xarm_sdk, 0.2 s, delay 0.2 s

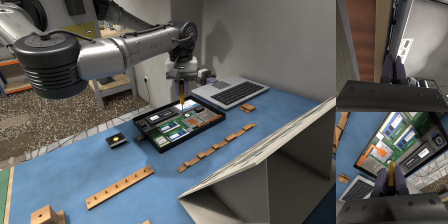R 544 -140 143, 0 0 -100, -98 -20 0, 16. L 639 231 12, 75 -66 0, 0 0 100, 5. Base. Camera 659 -672 406, -26 80 -54, 96 26 -7
right.set_servo_cartesian([544.3, -140.3, 143.0, -179.9, 0.0, -78.5])
right.set_gripper_position(145)
left.set_servo_cartesian([639.4, 230.8, 12.2, 90.1, 0.0, 48.9])
left.set_gripper_position(42)
base.move(0.0, 0.0, 0.0)

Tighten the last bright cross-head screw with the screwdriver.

right.set_servo_cartesian([545.2, -140.0, 147.2, -179.9, 0.0, -40.8])
right.set_gripper_position(0)
left.set_servo_cartesian([639.2, 231.0, 12.4, 90.0, -0.2, 48.9])
left.set_gripper_position(0)
base.move(-0.1, 0.2, 0.0)
